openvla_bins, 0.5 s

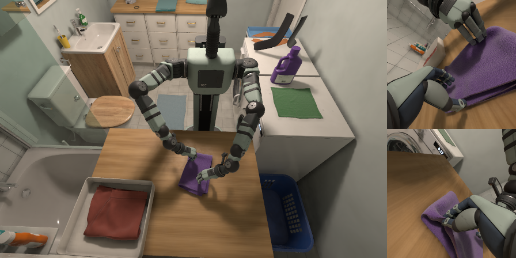R -12 161 1060, 7 58 81, 100 -1 -9, 0, tips 13 31 105, 18 42 105, 4 41 105, -11 38 103. L 63 267 987, -12 59 80, 98 -4 18, 48, tips 13 -9 105, 17 -70 105, 4 -69 105, -11 -71 103. Base. Camera 1821, 0 -58 -81

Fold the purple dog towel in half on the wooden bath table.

128 128 128 128 128 128 0 128 128 128 128 128 128 128 128 128 128 128 128 125 138 136 129 124 132 152 128 128 128 128 128 128 128 128 128 128 128 128 128 128 128
